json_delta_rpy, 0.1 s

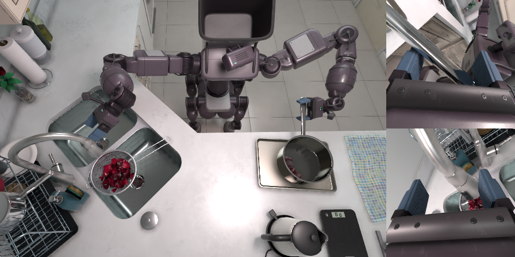R 693 -587 1278, 61 -72 -35, -79 -48 -39, 82. L 506 341 1072, 15 -99 -7, -69 -15 71, 79. Camera 1036 -215 2044, -41 1 -91, 2 100 1

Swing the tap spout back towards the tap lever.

{"right": {"position": {"x": 8.5, "y": -11.0, "z": -5.1}, "rotation": {"roll": 0.0, "pitch": 0.1, "yaw": 0.2}, "grip": 0.85}, "left": {"position": {"x": -0.3, "y": 0.6, "z": -3.9}, "grip": 0.79}}
